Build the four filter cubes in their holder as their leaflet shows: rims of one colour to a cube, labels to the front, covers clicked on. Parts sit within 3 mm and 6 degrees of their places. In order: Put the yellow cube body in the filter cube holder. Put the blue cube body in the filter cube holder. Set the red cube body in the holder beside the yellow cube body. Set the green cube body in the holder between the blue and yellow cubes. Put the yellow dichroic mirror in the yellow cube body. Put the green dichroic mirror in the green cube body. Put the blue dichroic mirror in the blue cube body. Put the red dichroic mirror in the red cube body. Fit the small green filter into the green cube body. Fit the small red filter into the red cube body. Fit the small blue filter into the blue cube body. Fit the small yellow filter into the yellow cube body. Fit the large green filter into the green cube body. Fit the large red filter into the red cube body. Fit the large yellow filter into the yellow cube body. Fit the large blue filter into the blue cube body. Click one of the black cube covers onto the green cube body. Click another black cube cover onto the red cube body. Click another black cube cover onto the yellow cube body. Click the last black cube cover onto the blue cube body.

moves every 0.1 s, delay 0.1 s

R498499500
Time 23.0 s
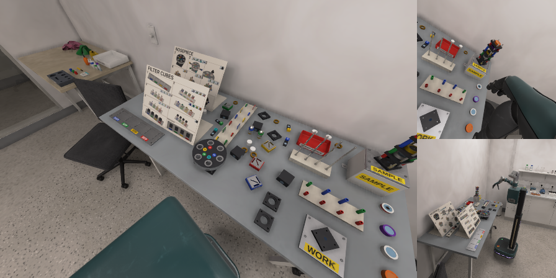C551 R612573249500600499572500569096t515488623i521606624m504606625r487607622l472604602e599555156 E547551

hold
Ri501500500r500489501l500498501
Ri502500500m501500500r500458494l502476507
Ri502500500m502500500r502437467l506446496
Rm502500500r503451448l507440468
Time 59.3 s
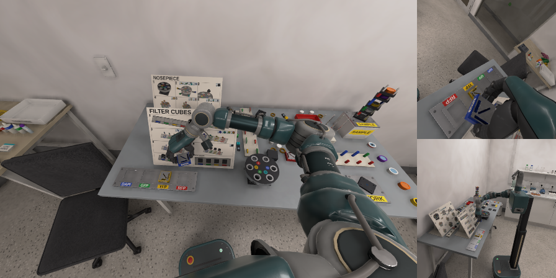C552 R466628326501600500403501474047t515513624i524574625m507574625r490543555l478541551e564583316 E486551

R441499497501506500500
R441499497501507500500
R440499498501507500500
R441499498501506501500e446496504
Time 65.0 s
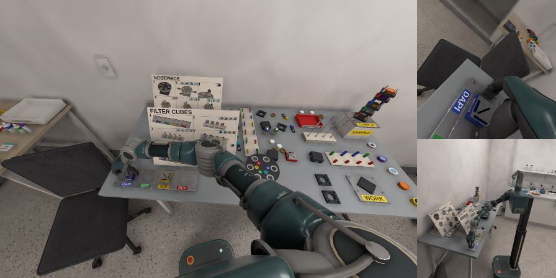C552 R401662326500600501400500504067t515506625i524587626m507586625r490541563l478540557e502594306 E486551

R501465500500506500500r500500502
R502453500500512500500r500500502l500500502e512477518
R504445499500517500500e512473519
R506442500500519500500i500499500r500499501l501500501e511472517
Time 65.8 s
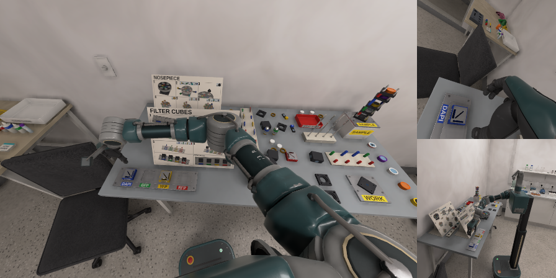C552 R407622327500600501410499544066t515506625i524587626m507586625r490540566l479539559e512575319 E486551

R540460505499520500500
R549474506499519500500
R555487507499519499500e541494509
R558496508500520499500e545496507
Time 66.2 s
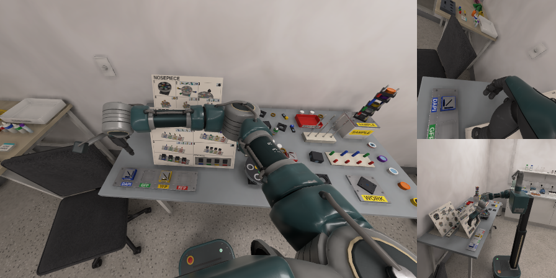C552 R425610329500600501425499566066t515506625i524587626m507586625r490540566l479539559e525571323 E486551

R559499508500520499500
R559501508499520499500
R558501508499519499500
R558502508499519499500
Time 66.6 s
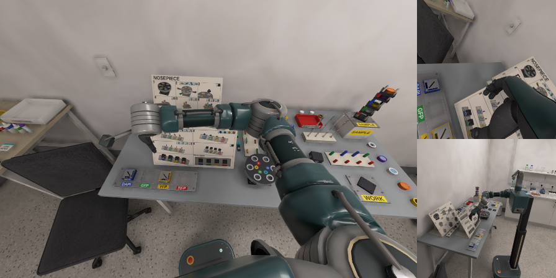C552 R448610333500600501446499584066t515506625i524587626m507586625r490540566l479539559e543572324 E486551

R559502507499519499500e544500494
R559502507499520499500e544498492
R559501507499520499500e544497490
R558501508499520499500
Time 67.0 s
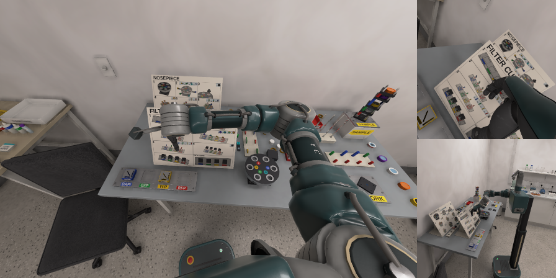C552 R472610336500600501471499596066t515506625i524587626m507586625r490540566l479539559e561571321 E486551

R558501508499520499500
R559502508499519499500
R559501507500519499500
R559501507500520499500e543494477
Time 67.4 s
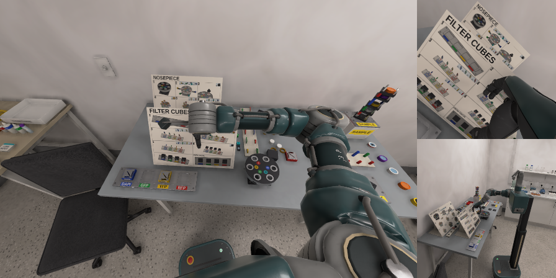C552 R495610340500600500497500600066t515506625i524587626m507586625r490540566l479539559e578571314 E486551

R558500507500520499500e540491476
R558500508500520499500e539490474
R558500508500519500500
R558499508500519500500
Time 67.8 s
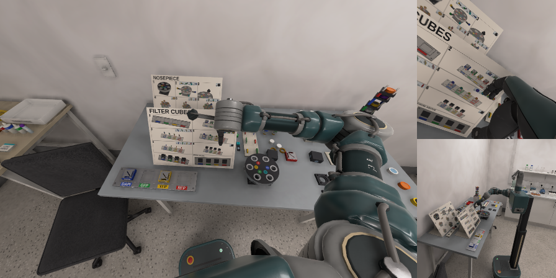C552 R519610343500600500525500597066t515506625i524587626m507586625r490540566l479539559e593568304 E486551

R558499507500519500500
R558500507500520499500
R558500508500520499500
R558500508500520499500
